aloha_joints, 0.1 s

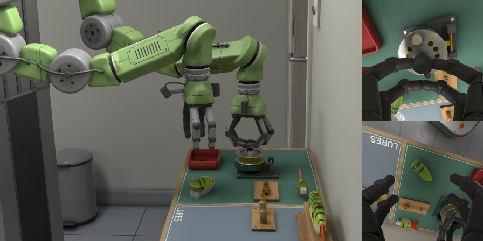R joints -22 -7 68 49 56 -143 -46, 492 -30 926, 0 0 -100, -57 82 0, 86, tips 19 -51 146, 18 51 146, -18 51 147, -18 -51 147. L joints -6 7 49 44 47 -123 -129, 568 127 857, 0 -7 -100, 100 2 0, 20, tips 18 18 130, 18 -18 130, -18 -5 128, -18 7 128. Torso joints 736. Base. Camera 1024 -1315 1359, -40 88 -27, 92 40 -4
[-0.111, 0.127, 0.852, 0.767, 0.817, -2.154, -2.246, 0.16, 0.018, 0.018, 0.130, 0.018, -0.018, 0.130, -0.018, -0.005, 0.128, -0.018, 0.007, 0.128, -0.388, -0.125, 1.191, 0.860, 0.978, -2.492, -0.805, 0.68, 0.019, -0.051, 0.146, 0.018, 0.051, 0.146, -0.018, 0.051, 0.147, -0.018, -0.051, 0.147, 0.736, 0.000, 0.000, 0.000]

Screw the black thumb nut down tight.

[-0.112, 0.140, 0.803, 0.818, 0.865, -2.239, -2.741, 0.04, 0.018, 0.014, 0.128, 0.018, -0.011, 0.127, -0.018, -0.002, 0.126, -0.018, 0.003, 0.126, -0.388, -0.125, 1.191, 0.860, 0.978, -2.493, -0.805, 0.68, 0.019, -0.051, 0.146, 0.018, 0.051, 0.146, -0.018, 0.051, 0.147, -0.018, -0.051, 0.147, 0.736, 0.000, 0.000, 0.000]
